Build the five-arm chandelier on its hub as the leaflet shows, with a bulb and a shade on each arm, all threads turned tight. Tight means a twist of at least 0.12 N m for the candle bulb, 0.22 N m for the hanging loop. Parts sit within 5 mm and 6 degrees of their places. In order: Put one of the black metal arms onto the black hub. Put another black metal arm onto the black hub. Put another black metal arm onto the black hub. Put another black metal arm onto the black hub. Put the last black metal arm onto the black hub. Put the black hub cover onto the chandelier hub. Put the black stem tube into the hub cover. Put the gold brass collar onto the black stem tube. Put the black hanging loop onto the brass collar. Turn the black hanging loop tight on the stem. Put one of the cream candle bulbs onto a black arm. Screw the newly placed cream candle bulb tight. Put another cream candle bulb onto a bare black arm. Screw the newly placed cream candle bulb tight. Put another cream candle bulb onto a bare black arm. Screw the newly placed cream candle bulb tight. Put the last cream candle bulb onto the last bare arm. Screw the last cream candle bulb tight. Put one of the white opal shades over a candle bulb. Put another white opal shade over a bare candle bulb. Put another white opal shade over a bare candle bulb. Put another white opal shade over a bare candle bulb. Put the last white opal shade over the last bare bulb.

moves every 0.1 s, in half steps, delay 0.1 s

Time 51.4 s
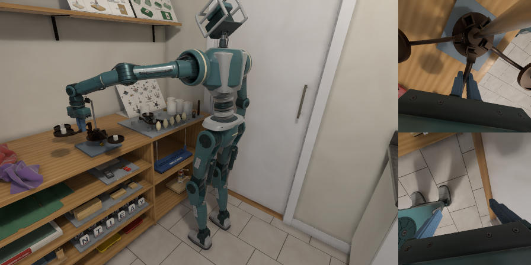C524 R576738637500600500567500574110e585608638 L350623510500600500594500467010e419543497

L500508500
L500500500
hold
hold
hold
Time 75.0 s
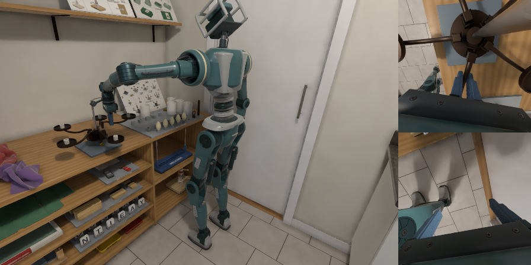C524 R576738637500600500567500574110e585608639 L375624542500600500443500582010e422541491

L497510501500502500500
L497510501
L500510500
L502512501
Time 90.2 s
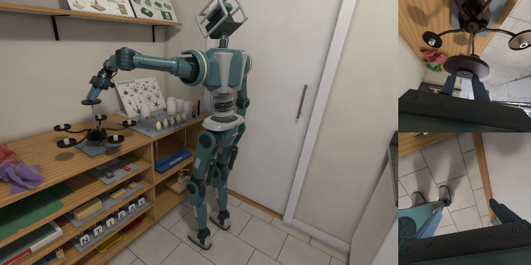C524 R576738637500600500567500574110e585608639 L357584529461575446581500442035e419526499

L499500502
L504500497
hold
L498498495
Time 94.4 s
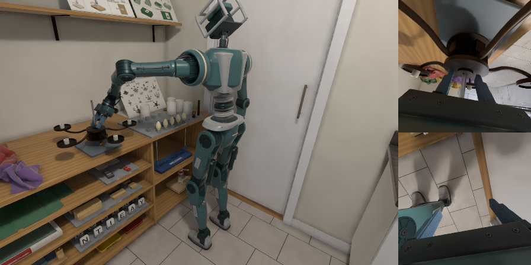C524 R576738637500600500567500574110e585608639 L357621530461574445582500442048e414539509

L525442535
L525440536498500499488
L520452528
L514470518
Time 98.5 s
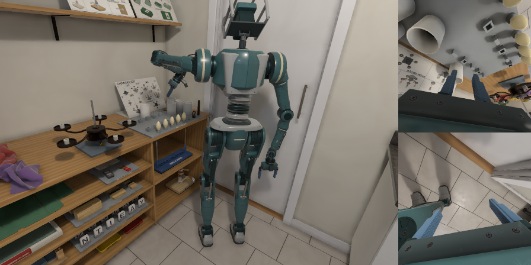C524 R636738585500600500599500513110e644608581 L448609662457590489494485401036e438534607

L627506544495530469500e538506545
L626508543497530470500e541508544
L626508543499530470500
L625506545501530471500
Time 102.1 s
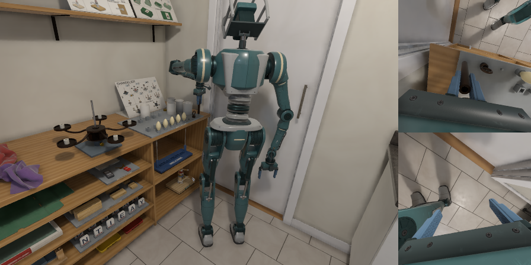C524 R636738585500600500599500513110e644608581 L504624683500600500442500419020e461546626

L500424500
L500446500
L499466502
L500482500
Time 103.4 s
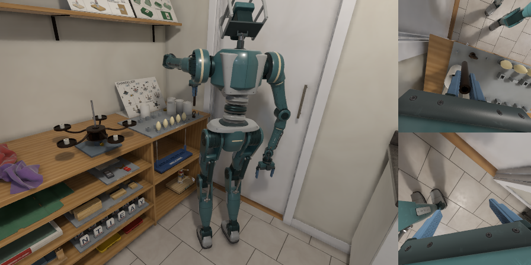C524 R628738588500600500597500522110e634608585 L487610673500600500450500414020e445539608

B481529570
B480531574
B480531574
B480530572
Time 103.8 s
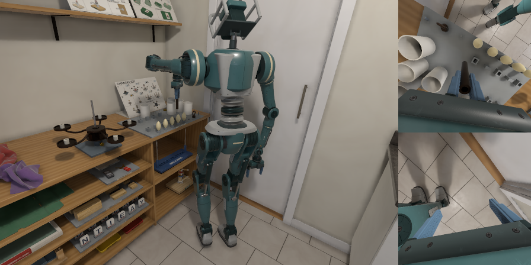C524 R608738592500600500591500542110e614608590 L452610645500600500469500405020e425539572

B481527567
B484524557
B488519545
B492513532
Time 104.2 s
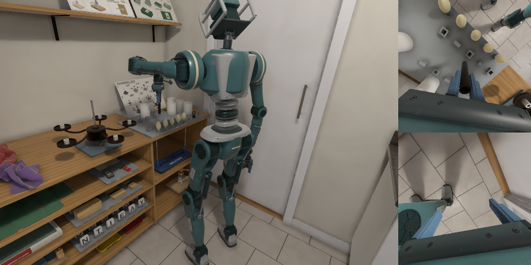C524 R590738591500600500581500558110e598608591 L428610614500600500487500401020e415539540

B496507518
hold
hold
hold
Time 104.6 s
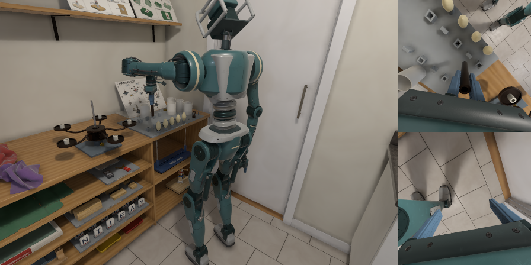C524 R586738591500600500578500562110e596608591 L423610607500600500491500400020e414539535

hold
hold
L492492489500498500500
L482482478500496500500
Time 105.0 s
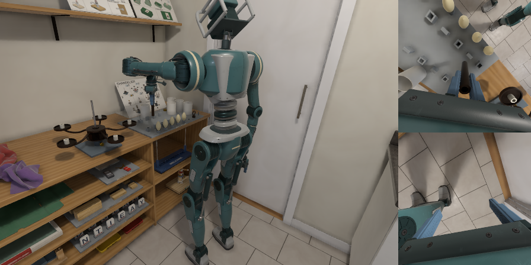C524 R586738591500600500579500562110e596608591 L423610607500600500491500400020e413539534

L465466458500492500500
L449452440500488500500
L437442425500486500500
L433438418498486499500
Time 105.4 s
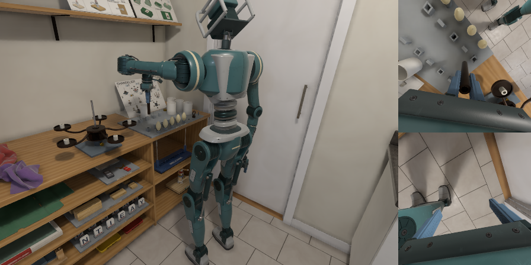C524 R586738591500600500579500562110e596608591 L414602597500600500498500400020e408534521

L430434415498484499500
L430434415500484500500
L430434415500484500500
L430434415498484499500
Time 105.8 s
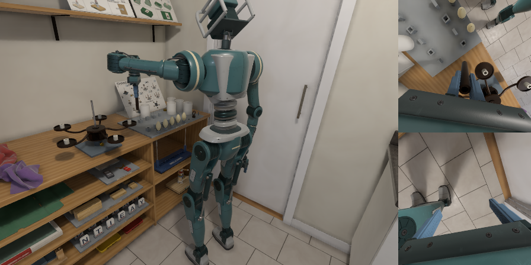C524 R586738591500600500579500562110e596608591 L400588578500600500510500400020e405530502

L430434415498484499500
L430436415500484500500e506482432
L429434417500484500500
L431436418499484502500
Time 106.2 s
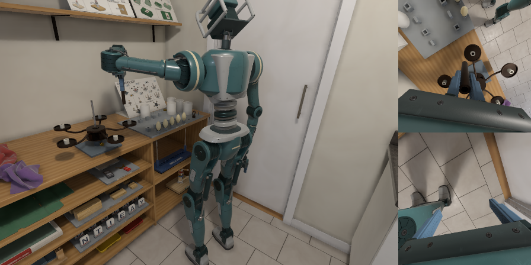C524 R586738591500600500579500562110e595608590 L385574560500600501521501402020e406527488

L428434414499484502500
L429436417500484500500
L433442418498484499500
L438454426500486500500
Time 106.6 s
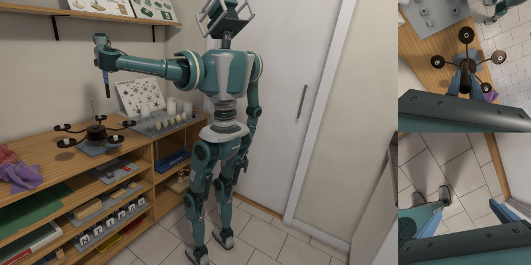C524 R586738591500600500578500562110e595608590 L370561542501600501533500406020e408525481

L454476444499488502500
L470500465499490502500
L486516484
L495524496
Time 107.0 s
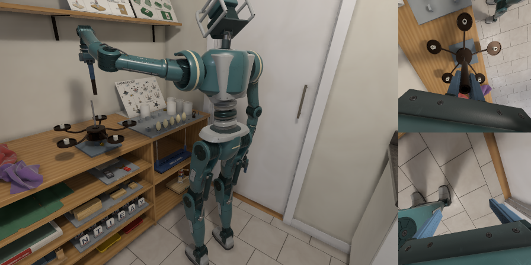C524 R586738591500600500579500562110e595608590 L362557532500600500541500409020e409525478

L500518500
L501510503
hold
hold
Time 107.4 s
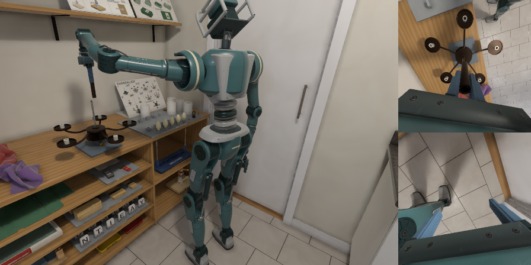C524 R586738591500600500579500562110e595608590 L362560531500600500541500409020e409526478

L500500500
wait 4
L502498501
hold
hold
hold
L492504498
L484508497
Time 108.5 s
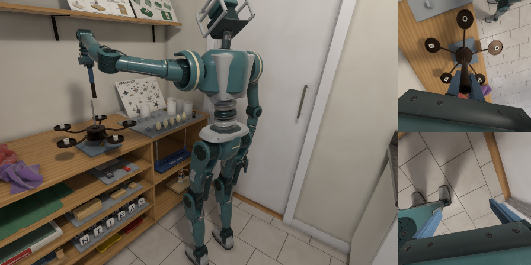C524 R586738591500600500579500562110e595608590 L362560532500600500541500409020e409526478

L480512495
L480510495
L487506496
hold
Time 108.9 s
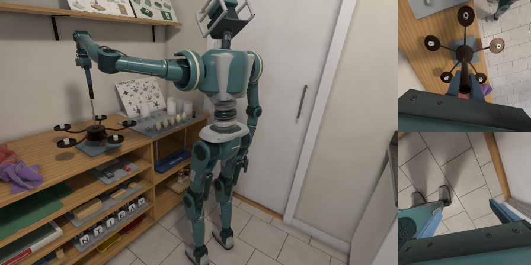C524 R586738591500600500579500562110e595608590 L358563531500600500541500409020e408526479

hold
hold
L501500498500498500500
hold
L503504499
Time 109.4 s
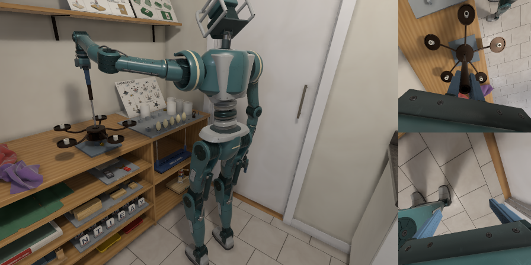C524 R586738591500600500579500562110e595608590 L357563530500600500541500409020e408527479

L502508501
L500510500
L500512500
L500512500
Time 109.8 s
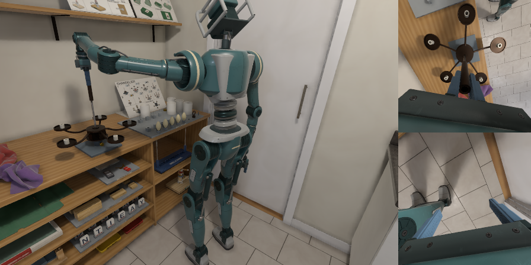C524 R586738591500600500579500562110e595608590 L358565530500600500541500409020e408527478

L500510500
L500510500
L500512500
L500510500
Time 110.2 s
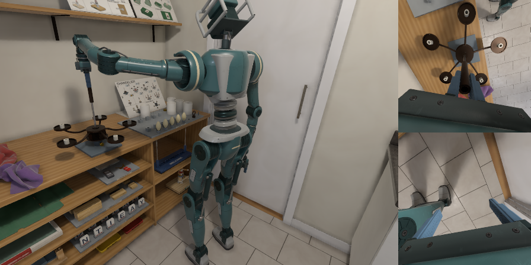C524 R586738591500600500579500562110e595608590 L358567530500600500541500409020e408528478

L500500500
hold
hold
hold
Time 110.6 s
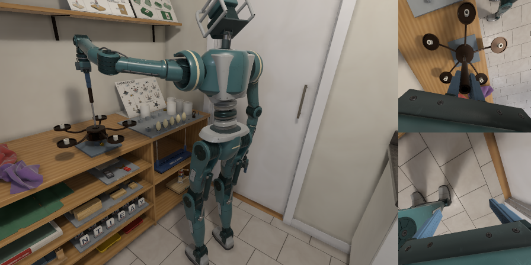C524 R586738591500600500578500562110e595608590 L358567530500600500541500409020e408528478

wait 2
L499500502
L497500505
L497500505
L502500501
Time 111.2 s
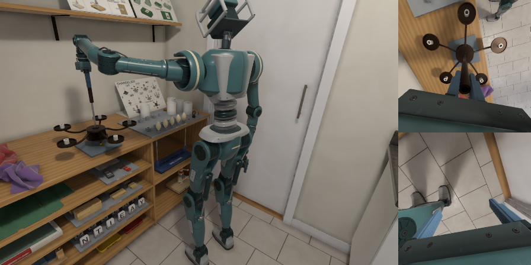C524 R586738591500600500578500562110e595608590 L357567531500600500541500409020e408528479

L505500498
L509500495
L505500494
L498500495
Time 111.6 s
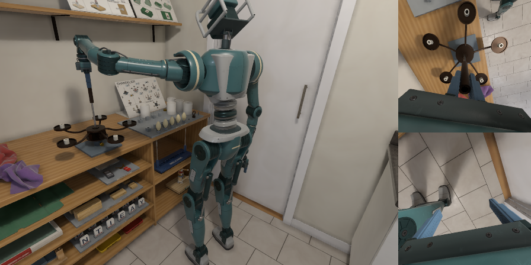C524 R586738591500600500579500562110e595608590 L358567530498600500541501409020e409528477

L495500497
L499500502
L504500506
L507498508
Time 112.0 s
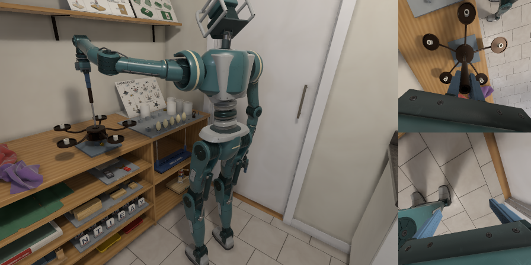C524 R586738591500600500579500562110e595608590 L358567530500600500541500409020e408528478

hold
L502500501
L498502499
L500506500
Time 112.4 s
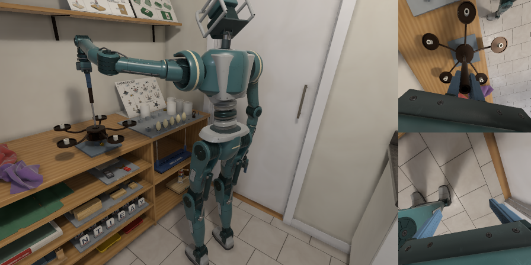C524 R586738591500600500578500562110e595608590 L358567531499600500541500409020e408528478

L500506500
L500504500
hold
hold
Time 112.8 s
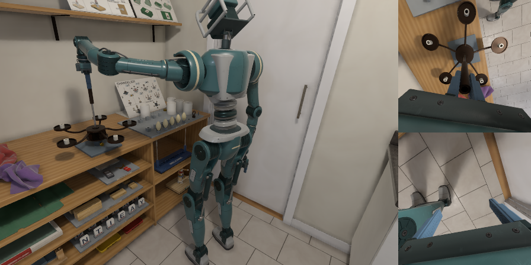C524 R586738591500600500579500562110e595608590 L358568530500600500541500409020e408528478

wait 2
L502510501
L502526501
L500548500
L500566500501502498500
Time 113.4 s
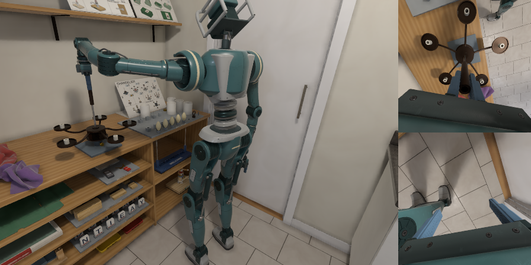C524 R586738591500600500579500562110e595608590 L358572530500600500541500409020e408530477

L502574501
L502578501
L502578501
L502576501
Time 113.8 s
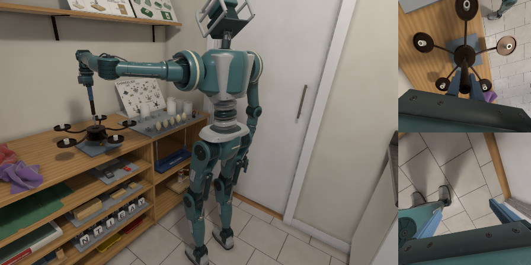C524 R586738591500600500579500562110e595608590 L358588530500600500540500409020e408534476

L502564501
L502550501
L502534501
L502522501
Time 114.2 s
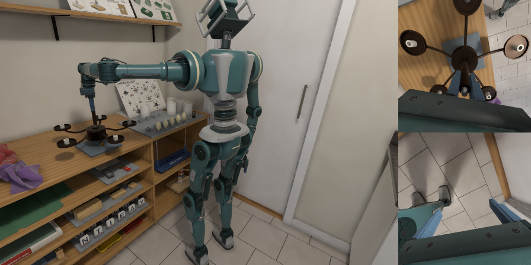C524 R586738591500600500579500562110e595608590 L358601530500600500540500409020e408537477

hold
hold
L500500500
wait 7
L500500500500500500517
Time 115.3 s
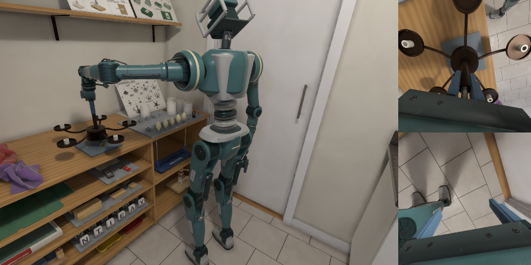C524 R586738591500600500579500562110e595608590 L358602530500600500540500408020e408537477

hold
hold
hold
hold
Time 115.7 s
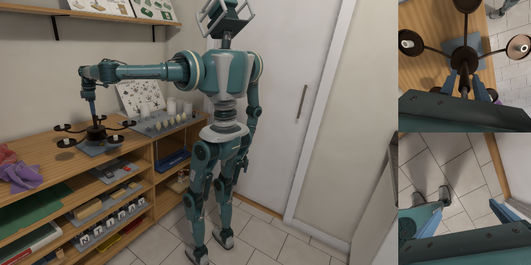C524 R586738591500600500579500562110e595608590 L358602530500600500540500408037e408537477

L500492500
L502480501
L502456501
L502430501
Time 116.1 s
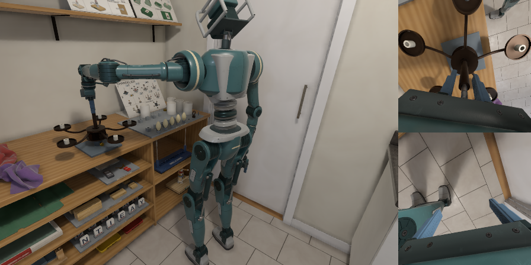C524 R586738591500600500579500562110e595608590 L358598530500600500540500409037e408536476

L500414500
L500408500500500500508
L500424500
L500450500
